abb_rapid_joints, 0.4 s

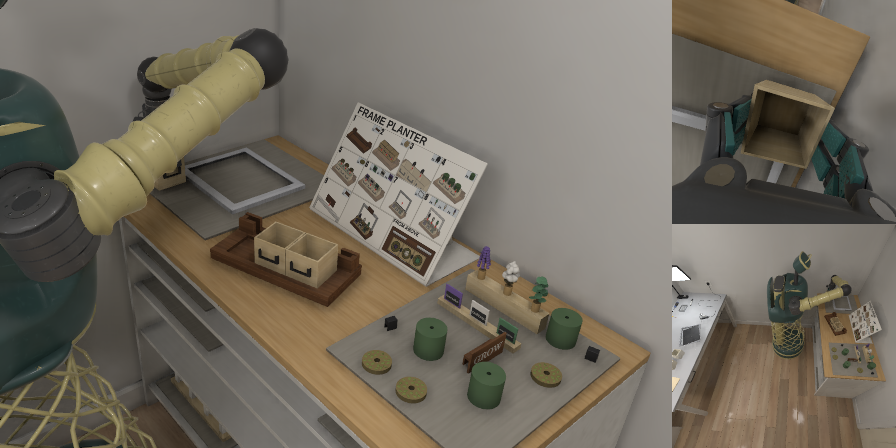R joints 109 -11 72 92 -70 -68 -87, 533 364 83, -1 0 -100, -5 100 0, 81. Torso joints 628. Base. Camera -157 -1192 915, 55 65 -53, 78 -62 4
MoveAbsJ [109.1,-11.0,71.7,92.2,-70.4,-68.3,-86.8], vmax, fine, tool0;
g_MoveTo 81.3;
Set_torso [628.0];
Set_base [0.0,0.0,0.0];

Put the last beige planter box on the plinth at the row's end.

MoveAbsJ [113.2,-7.7,75.0,94.4,-66.9,-71.7,-84.4], vmax, fine, tool0;
g_MoveTo 71.4;
Set_torso [630.0];
